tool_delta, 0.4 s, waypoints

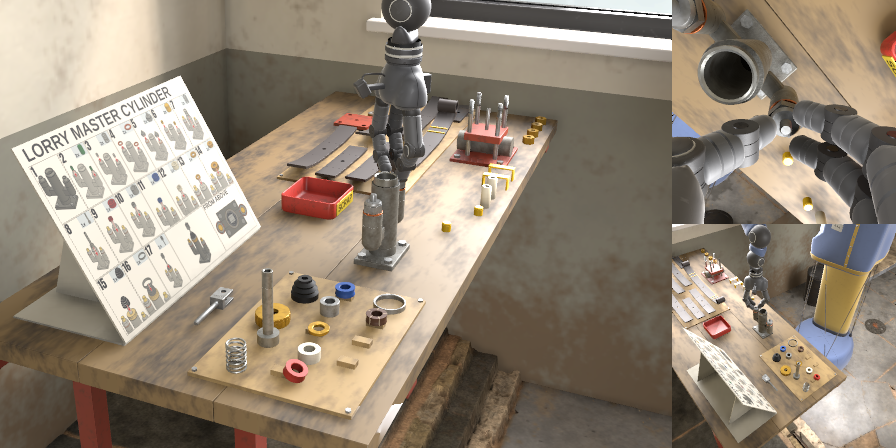R 114 489 1322, 0 100 1, -38 -1 92, 10, tips 0 -17 177, 15 16 178, -15 16 178. Base. Camera 629, 1 41 91, 100 -2 0

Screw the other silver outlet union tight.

R500500505500500441499t500500500i500500500m500500500 B500500500
